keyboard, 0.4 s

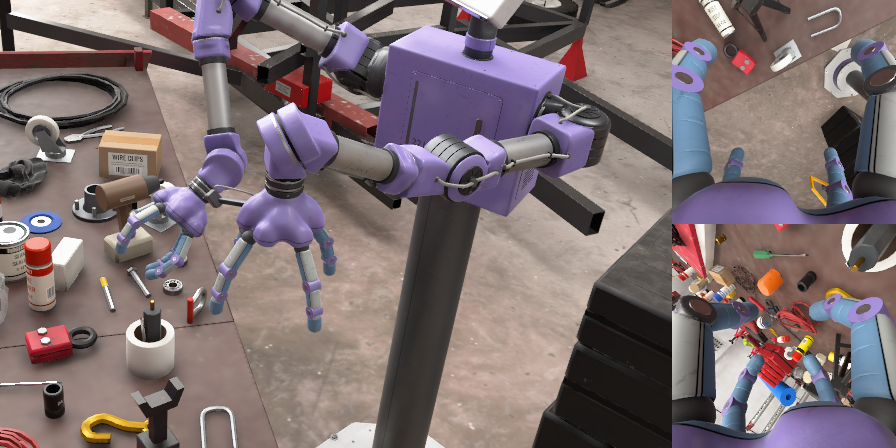R -307 1042 1489, -61 66 -44, 66 11 -74, 92, tips 0 -56 179, 56 0 179, 0 56 179, -56 0 179. L -9 816 1122, 0 100 0, -60 0 80, 195, tips 0 110 179, 110 0 179, 0 -110 179, -110 0 179. Camera 1359, 6 52 85, 99 -11 0

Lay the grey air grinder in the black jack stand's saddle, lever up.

R> a3 f18 w9 k1 e11 l3 x1
